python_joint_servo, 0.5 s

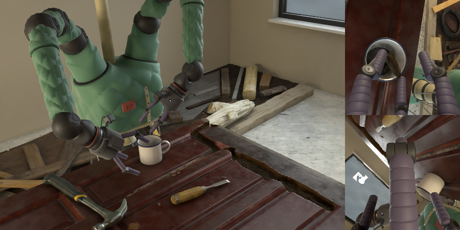R joints 27 45 17 61 32 66 -33, 629 -286 963, 16 73 -66, -14 -65 -75, 102. L joints -13 40 29 86 39 42 118, 457 -126 948, -24 -66 -71, -61 -47 64, 54. Torso joints 288. Camera 1487 -765 1575, -73 52 -44, 61 79 -7
right.servo_j([0.478, 0.793, 0.290, 1.062, 0.558, 1.144, -0.578])
right.gripper.move(0.102)
left.servo_j([-0.224, 0.702, 0.497, 1.496, 0.689, 0.731, 2.055])
left.gripper.move(0.054)
torso.move(0.288)

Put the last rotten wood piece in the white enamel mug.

right.servo_j([0.478, 0.792, 0.291, 1.063, 0.558, 1.144, -0.579])
left.servo_j([-0.227, 0.772, 0.542, 1.438, 0.846, 0.673, 1.959])
left.gripper.move(0.048)
